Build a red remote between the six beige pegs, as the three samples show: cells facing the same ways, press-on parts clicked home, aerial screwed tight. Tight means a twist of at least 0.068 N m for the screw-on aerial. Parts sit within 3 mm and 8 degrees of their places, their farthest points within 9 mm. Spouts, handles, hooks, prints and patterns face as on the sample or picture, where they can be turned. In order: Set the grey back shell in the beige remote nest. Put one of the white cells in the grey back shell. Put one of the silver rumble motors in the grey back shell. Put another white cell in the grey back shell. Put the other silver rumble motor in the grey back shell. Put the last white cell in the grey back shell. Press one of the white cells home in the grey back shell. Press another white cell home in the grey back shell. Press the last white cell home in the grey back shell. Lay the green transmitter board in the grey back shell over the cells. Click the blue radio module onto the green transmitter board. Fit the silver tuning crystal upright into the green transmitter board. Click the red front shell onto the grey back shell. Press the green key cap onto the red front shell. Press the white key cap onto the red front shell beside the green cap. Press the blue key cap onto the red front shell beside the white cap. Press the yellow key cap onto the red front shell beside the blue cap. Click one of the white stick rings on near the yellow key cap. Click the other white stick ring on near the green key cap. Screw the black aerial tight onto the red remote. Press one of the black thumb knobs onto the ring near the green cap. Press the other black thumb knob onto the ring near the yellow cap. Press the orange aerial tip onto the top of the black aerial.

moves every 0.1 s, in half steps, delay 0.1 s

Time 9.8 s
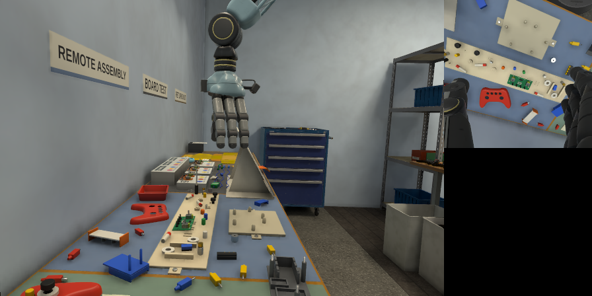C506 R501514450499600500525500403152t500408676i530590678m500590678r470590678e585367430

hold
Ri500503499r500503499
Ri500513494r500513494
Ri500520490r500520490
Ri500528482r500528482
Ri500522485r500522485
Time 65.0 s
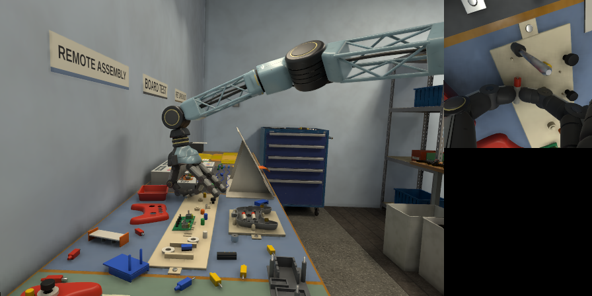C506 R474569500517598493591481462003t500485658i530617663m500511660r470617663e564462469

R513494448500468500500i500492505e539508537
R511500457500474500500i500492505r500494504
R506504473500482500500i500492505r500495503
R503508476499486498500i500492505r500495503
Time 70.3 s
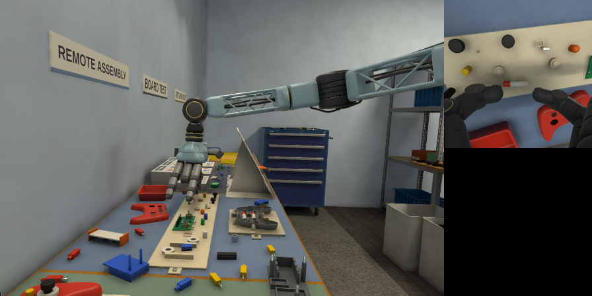C506 R477565487497599488479488403042t500466658i530622659m500531660r470624657e592477489

hold
hold
R499508502
R499518504
R499524502
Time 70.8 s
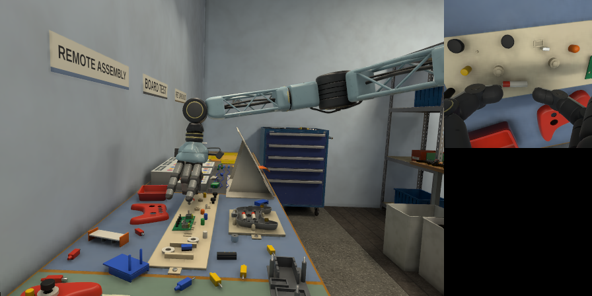C506 R477566487497599488479488403042t500466658i530622659m500531660r470624657e592478489

R500522500
R500518500
R498512499
R498506499
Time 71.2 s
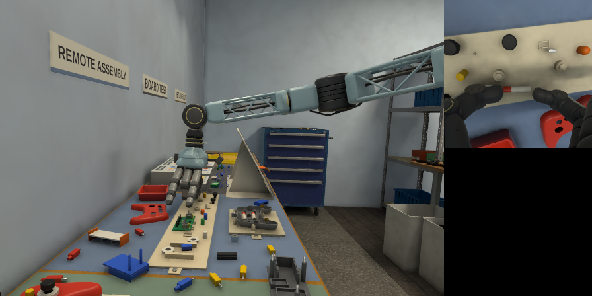C506 R477570488497599488479488403042t500466658i530622659m500531660r470624657e592480488

hold
hold
Rt500504500i500503498m500497500
Rt500506500m500495500
Rt500506500m500495500
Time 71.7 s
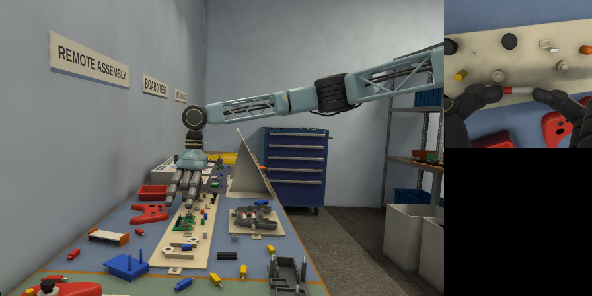C506 R476571488497599488479488403041t500466658i530623659m500531660r470624657e592480488

Rt500501499i500501499m500499499
Rt500501498i500497503m500496498r500496503
Rt500502499i500493506m500495498r500493506
R502496499r500492506
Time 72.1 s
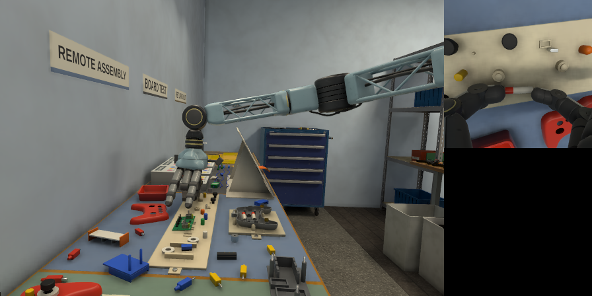C506 R476571488497599488479488403037t500469658i530624657m500530660r470624657e592480488

R505482497t500503499i500492506r500492506
R511470491500508500500i500492506m500494498r500492506e516488511
R528466477500530500500t500504499i500492506r500492505e539486522
R541472466500552500500i500492505r500492505e556488529
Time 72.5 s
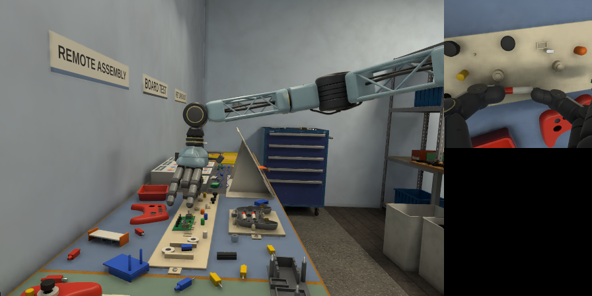C506 R477568487497599489478488403036t500469658i530615665m500529660r470614665e593478489

R544482465501564498500i500492505r500492505e557484527
R542490464501568498500t500503499i500492505r500493504e548488522
R537494467501568498500i500492505r500493504e539488518
R536494471501568498500i500493504r500493504e535490515
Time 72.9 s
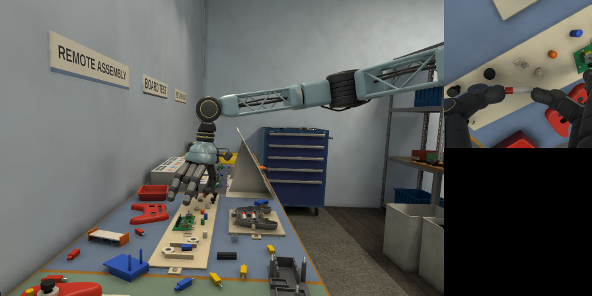C506 R486564480493599492440489421036t500469658i530605671m500529660r470605671e604476494

R533496472501570498500e530494511
R531498472499570498500i500498501r500494503e524494509
R531496472499570498500e521494508
R531496474499570496500e515494506
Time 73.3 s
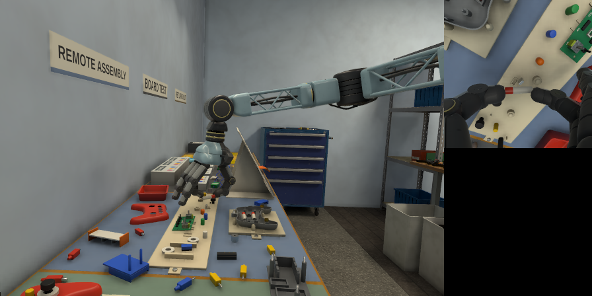C506 R492563474491600496409490459036t500469658i530599675m500529660r470598674e611474497

R531494474499570496500e517500505
R529496473499572496500e516518503
R529496471499572498500e516522503
R529498471499574498500e514520502
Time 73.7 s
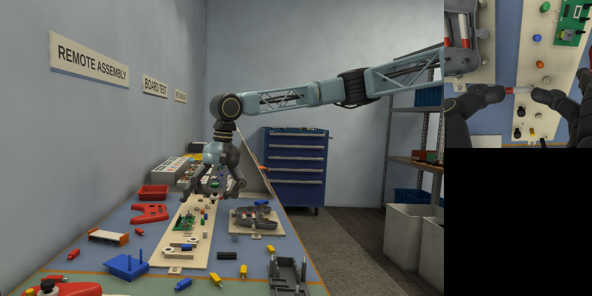C506 R499562468493600500401493515036t500469658i530599675m500529660r470595676e615476498

R531494474499574496500e512506503
R533496472499576496500e510510501
R534498470499576498500e510512501
R534496468499576498500e512512501
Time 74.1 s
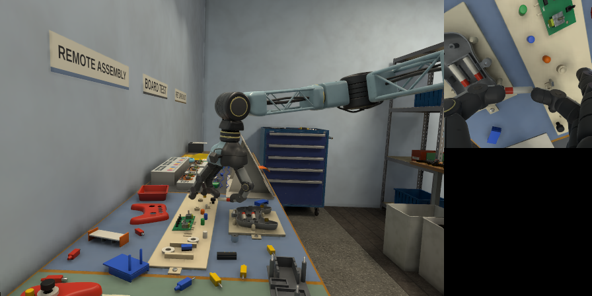C506 R505562463495600503418495558036t500469658i530599675m500529660r470595676e617477499

R536496469499576498500e512514501
R537494467497578497500e518514503
R544496465497578497500e520522502
R545498461496574499500e523526500
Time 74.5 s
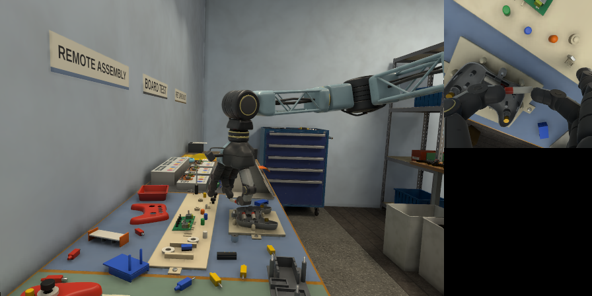C506 R514561456498600503467497594036t500469658i530599675m500529660r470595676e621481499

R539506466498556499500e519524499
R530512476498538499500e515516500
R517512486499518498500e506512500
hold
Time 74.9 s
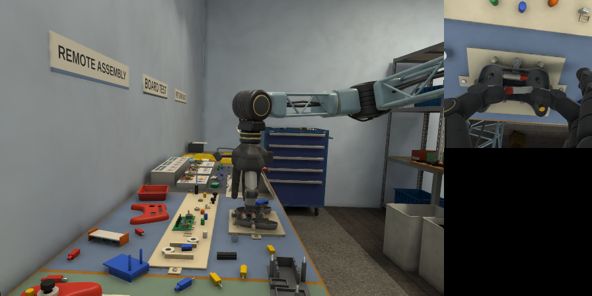C506 R521562450500600502504498600036t500469658i530599675m500529660r470595676e625485499

hold
hold
R499506496502504501500
R498514493502506501500
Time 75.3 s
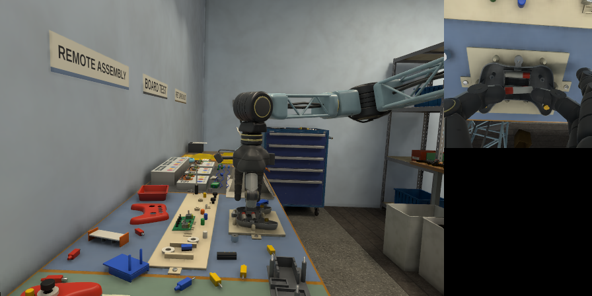C506 R521562449500600502504498600036t500469658i530599675m500529660r470595676e625485499

R497518495502506501500
R498516499
R500512500
R500510500
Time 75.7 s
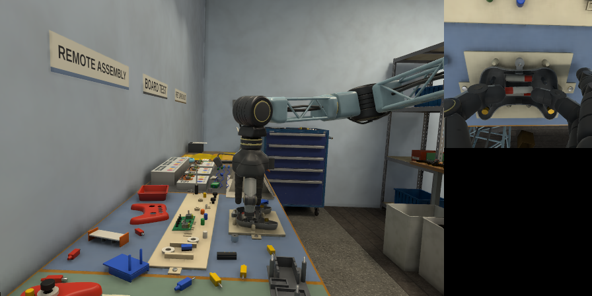C506 R521566449500600503508497600036t500469658i530599675m500529660r470595676e624486499

R500508500e504512499
R502508501
hold
R499504502
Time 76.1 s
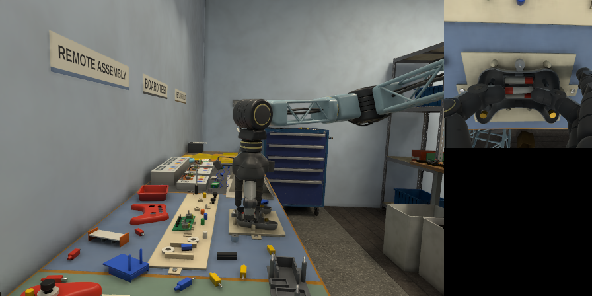C506 R521567449500600503508497600036t500469658i530599675m500529660r470595676e624488499

hold
hold
hold
Rt500502500m500497499
Rt500500501m500499500
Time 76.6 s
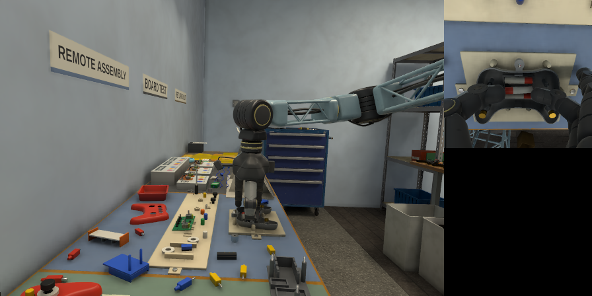C506 R521568449500600502507498600036t500469658i530599675m500529660r470595676e624488499

Rt500499500m500501500
hold
Rt500498500m500502500
R500502500
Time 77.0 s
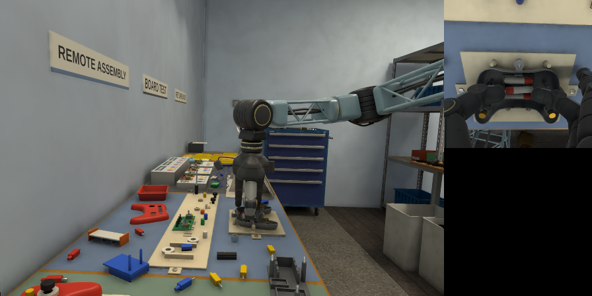C506 R521568449500600502507498600038t500469657i530599675m500530660r470595676e624488499

Rm500501500
Rt500498501
R500496500
R498488499t500498501
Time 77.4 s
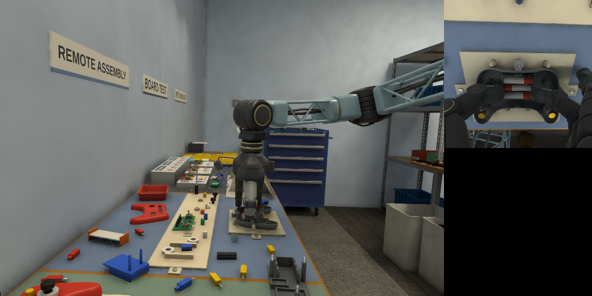C506 R521567449500600502508498600040t500468658i530599675m500531660r470595676e625488499

R499476498t500495500i500503498m500502500r500504498
R501466498t500493504i500514491m500506504r500515492e498486501
R502462494t500491509i500519487m500509509r500517491
R505464485t500490514m500507512r500520487
